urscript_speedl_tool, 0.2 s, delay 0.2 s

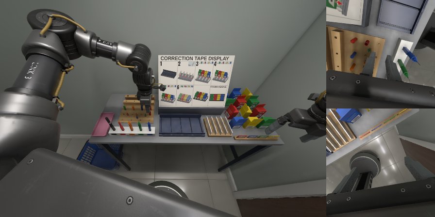R 478 387 197, 0 100 0, 96 0 -27, 110. L -83 468 402, 0 100 -1, -1 -1 -100, 25. Camera 597, 0 76 65, 100 0 0

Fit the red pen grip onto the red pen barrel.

speedl(in_tool([0.000, 0.000, 0.000, 0.00, 0.00, 0.00]), a=5) # right
rq_move(0) # right
speedl(in_tool([-0.006, -0.062, 0.092, 0.00, 0.00, 0.00]), a=5) # left
rq_move(196) # left
